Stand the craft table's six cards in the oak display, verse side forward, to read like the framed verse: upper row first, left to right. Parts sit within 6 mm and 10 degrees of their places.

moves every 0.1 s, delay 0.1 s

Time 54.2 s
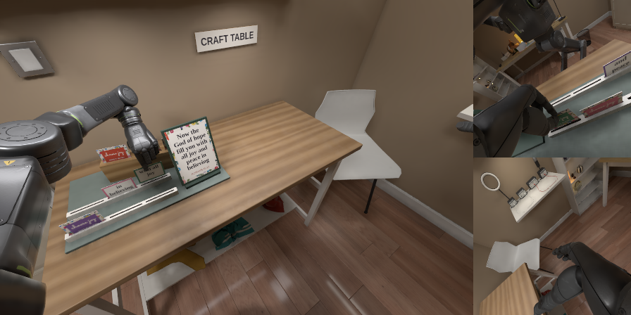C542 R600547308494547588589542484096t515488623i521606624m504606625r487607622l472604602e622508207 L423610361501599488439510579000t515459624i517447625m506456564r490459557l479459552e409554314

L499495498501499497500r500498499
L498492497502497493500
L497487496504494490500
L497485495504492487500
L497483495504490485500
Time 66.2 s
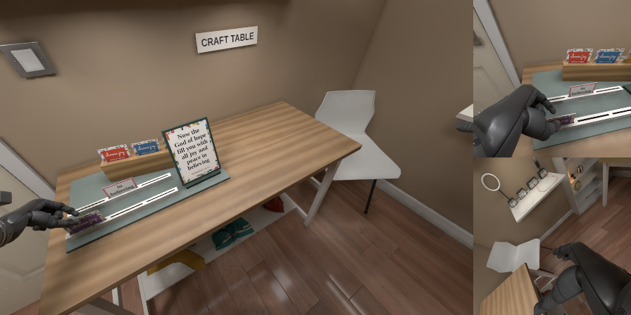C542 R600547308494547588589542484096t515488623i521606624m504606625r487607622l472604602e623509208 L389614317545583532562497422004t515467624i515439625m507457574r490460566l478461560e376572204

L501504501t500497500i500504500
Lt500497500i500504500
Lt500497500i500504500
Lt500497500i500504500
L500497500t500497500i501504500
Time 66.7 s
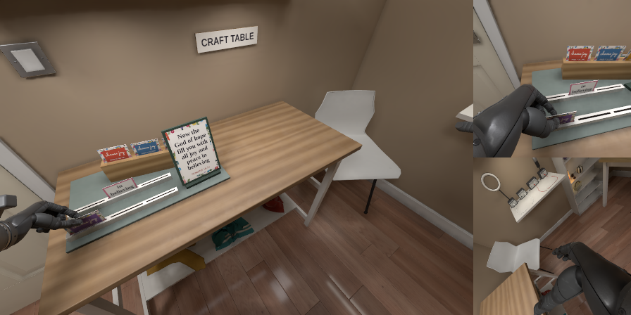C542 R600547308494547588589542484096t515488623i521606624m504606625r487607622l472604602e623509208 L389616317545583532562497422000t515462624i516445625m507457574r490460566l478461560e376572204

L500493500t500497501
L501489501t500499500e500499499
L501484501t501495498i501506498m500500499r500500499l501500499
L501485501t501491496i501510496m500500497r500500497l501500497
L501491501t501489496i501511496
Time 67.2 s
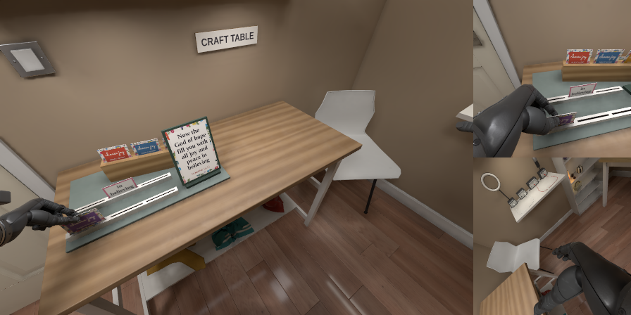C542 R600547308494547588589542484096t515488623i521606624m504606625r487607622l472604602e623509208 L389612317545583532562497422000t515461625i517448626m507457574r490460566l479461559e376571204

Lm500500497r500500497l501500497
Li502511496m500500497r500500497l501499497
Lm500500497
Lm500500497r500500497l500500498
Lm500500497l500500498
L501499502t502489496m500500497r500499497l500500498
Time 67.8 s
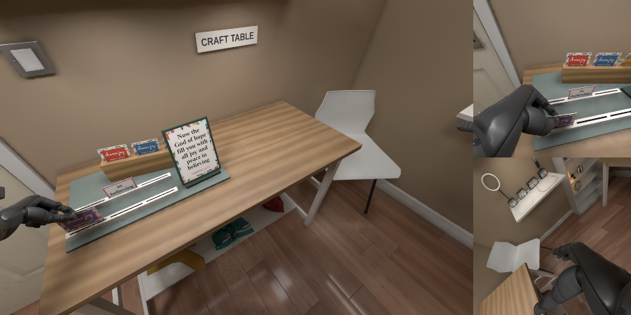C542 R600547308494547588589542484096t515488623i521606624m504606625r487607622l472604602e623509208 L389610317545583532562497422000t515460624i517449625m507456568r490460560l479460554e376570204

hold
L501500502m500499497l500499499
Lr499499499l500499499
hold
hold
L502491507r500499499l500499499
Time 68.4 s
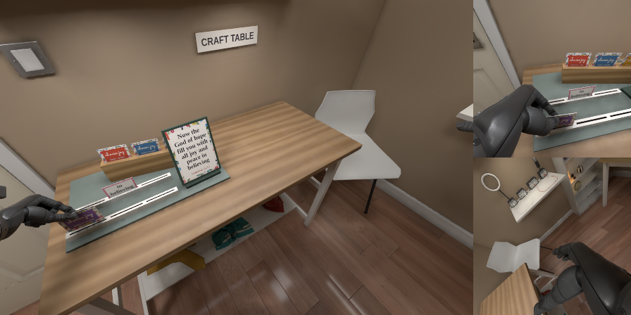C542 R600547308494547588589542484096t515488623i521606624m504606625r487607622l472604602e623509208 L389610318545583532562497422000t515460624i517449625m507455563r490458557l479459552e376570204

L503481514500501499500e493500514
L505472523500502499500
L505467530499503500500
L505464537499504500500
L504463542499504500500e485490550
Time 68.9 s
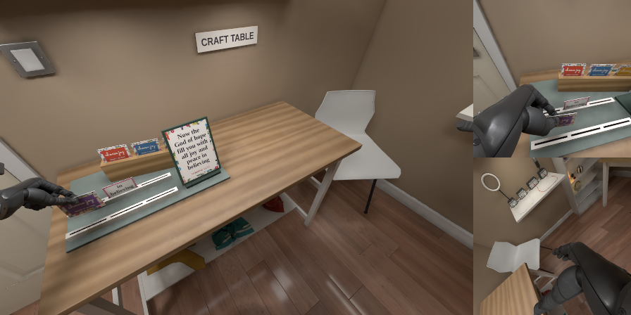C542 R600547308494547588589542484096t515488623i521606624m504606625r487607622l472604602e623509208 L391600326547583531560496420000t515460624i517449625m507455563r490458556l478458551e371568214

L504463547500504500500
L504465550500505500500
L504470551500505499500
L505473553500504499500
L506478555500504500500
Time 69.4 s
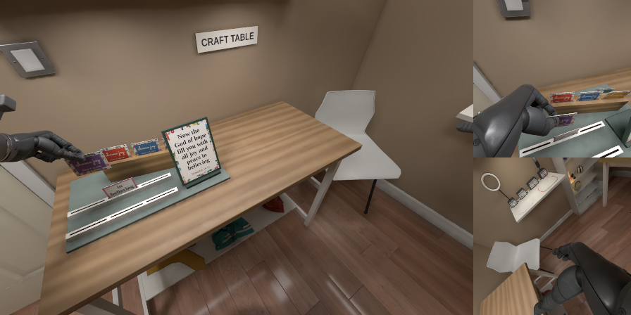C542 R600547308494547588589542484096t515488623i521606624m504606625r487607622l472604602e623509207 L392583349550583526553494415000t515460624i517449625m507455563r490458556l478458551e365561241

L508484556500503500500
L511493557500502500500
L514504556
L518518550
L521530542
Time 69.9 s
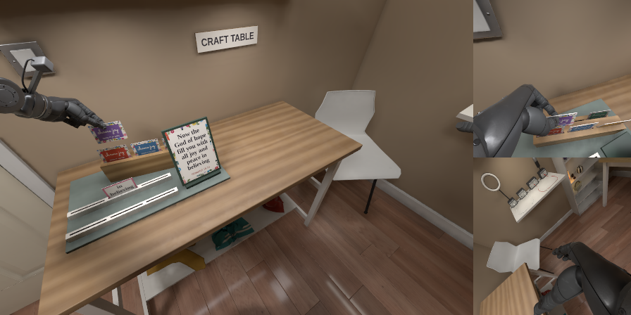C542 R600547308494547588589542484096t515488623i521606624m504606625r487607622l472604602e623509207 L397577377552583522548493413000t515460624i517449625m507455563r490458556l478458551e370553269

L523541531e512499527
L523547521
L521546511
L520544505500500500500
L516535501
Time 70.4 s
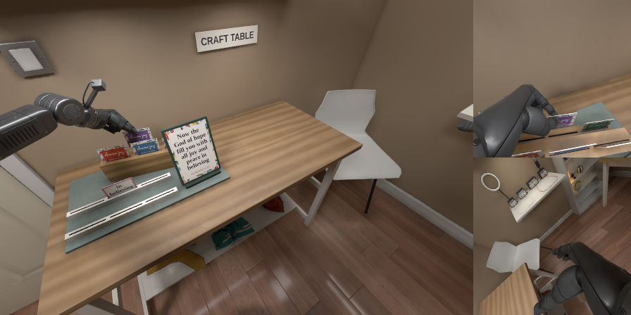C542 R600547308494547588589542484096t515488623i521606624m504606625r487607622l472604602e622509207 L408597391551583523549493413000t515460624i517449625m507455563r490458556l478458551e376553282

L511525499
L505512499
L503504499
hold
hold
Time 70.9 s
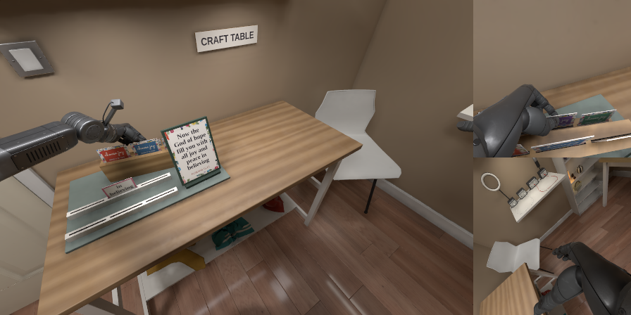C542 R600547308494547588589542484096t515488623i521606624m504606625r487607622l472604602e623509207 L412608392552583523549493413000t515460624i517449625m507455563r490458556l478458551e377556285

hold
hold
hold
L500498499
hold
L500498499
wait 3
L501500500
L501501500
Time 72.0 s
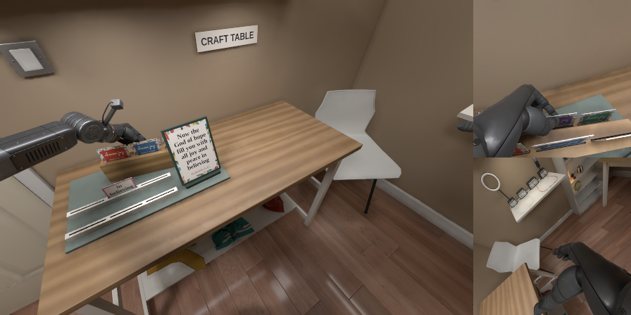C542 R600547308494547588589542484096t515488623i521606624m504606625r487607622l472604602e623509207 L412608392552583523549493413000t515460624i517449625m507455563r490458556l478458551e377555284

L501502500
L500502500
L500503499
L501504499
L501504499
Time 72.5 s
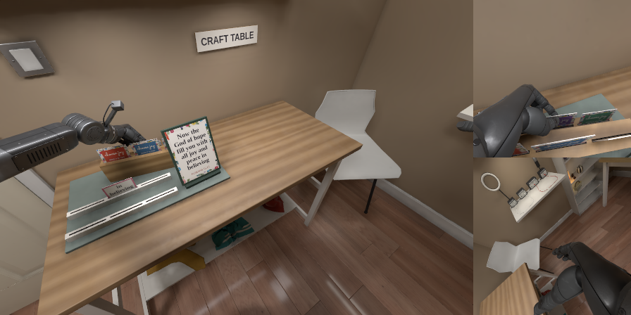C542 R600547308494547588589542484096t515488623i521606624m504606625r487607622l472604602e623509207 L412609392552583523549493413000t515460624i517449625m507455563r490458556l478458551e377556285

L501504499
L501504499
L501504500
L501502500
hold
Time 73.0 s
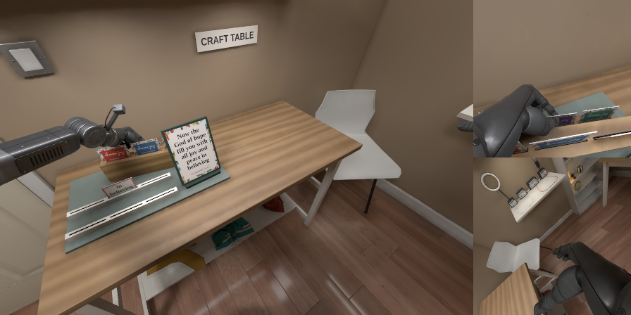C542 R600547308494547588589542484096t515488623i521606624m504606625r487607622l472604602e623509207 L412612392552583523549493413000t515460624i517449625m507455563r490458556l478458551e377556285

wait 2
Lt502492497i501507497
Lt501497499i501503499
L500498500t500501500i500499500
Lt500501500i500499500
L500498501t500502500i500498500
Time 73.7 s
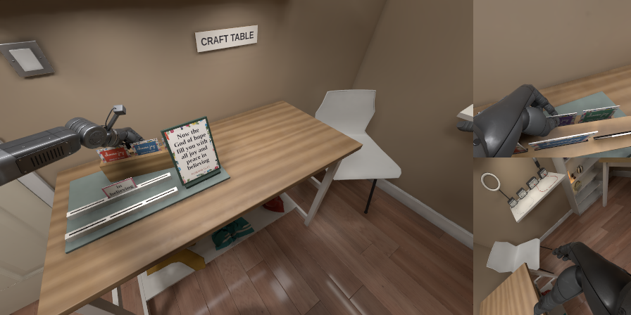C542 R600547308494547588589542484096t515488623i521606624m504606625r487607622l472604602e623509207 L412612392552583523549493413000t515461624i517447626m507455563r490458556l478458551e377556285

L500498501t500502500i500498500
L500495503t500506500i499493500m500500502r500501501l500501501
L499491503t500509500i498489500m500502504r500503503
L499486503t500507500m500501507r500501506l501502505
L499483503500500501500m500500504r500501505l501501504
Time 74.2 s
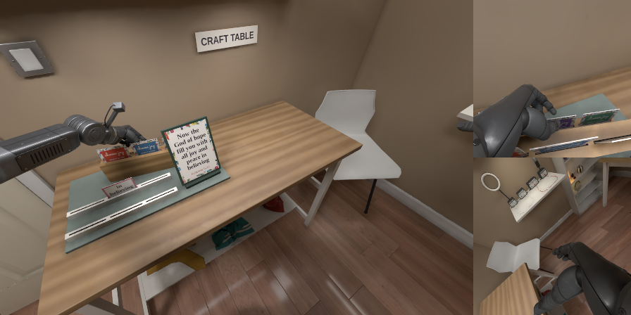C542 R600547308494547588589542484096t515488623i521606624m504606625r487607622l472604602e623509207 L412610393552583522549493413006t515469624i516439625m507457566r490460558l478459552e378556285

L499482503500503502500m500500503
L500482503500507502500m499500502r500500502l500500502
L498481502499511503500r500500502
L497480501499514504500m500500502r500500502l500500502e503494504
L498480499500517505500m500500502r500500502l500500502e503493504
